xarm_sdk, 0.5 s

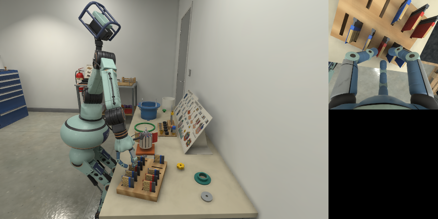R 303 -480 99, 26 -6 -96, -25 -97 -1, 30, tips 0 -23 147, 19 11 147, -20 12 147. Base. Camera 407 -1137 612, 7 94 -33, 100 -6 5
arm.set_servo_cartesian([303.2, -480.0, 99.3, -179.6, -15.4, -14.7])
arm.set_gripper_position(177)
arm.move_thumb(0.0, -23.0, 146.8)
arm.move_index(19.4, 11.0, 146.6)
arm.move_middle(-20.0, 11.6, 146.7)
base.move(0.0, 0.0, 0.0)

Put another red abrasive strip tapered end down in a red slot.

arm.set_servo_cartesian([303.3, -477.6, 75.6, -179.6, -15.4, -14.1])
arm.set_gripper_position(40)
arm.move_thumb(0.0, -14.1, 146.7)
arm.move_index(12.8, 7.5, 146.6)
arm.move_middle(-13.3, 7.1, 146.7)
base.move(0.0, 0.1, 0.0)
